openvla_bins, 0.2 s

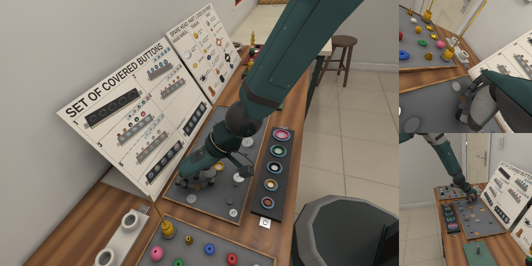R -6 143 537, 8 73 68, -100 10 1, 4, tips 18 33 106, 18 60 107, 6 43 67. Camera 474, -12 -72 -68

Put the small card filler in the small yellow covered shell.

129 120 121 128 128 128 4 128 128 128 128 128 128 128 128 128
